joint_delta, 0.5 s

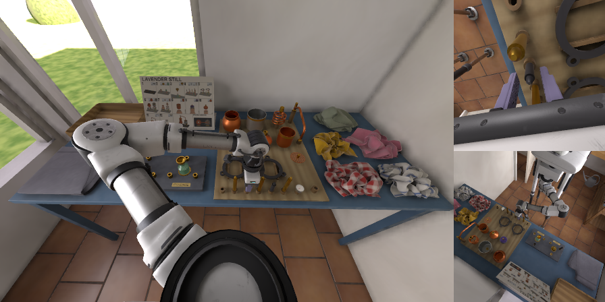R joints -54 103 96 136 -95 -77 10, 567 -74 75, 0 0 -100, 100 0 0, 36. Torso joints 581. Base. Camera 250 2 612, 68 2 -74, 3 -100 0

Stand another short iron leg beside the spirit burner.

R503494514499515505497464 B500500500
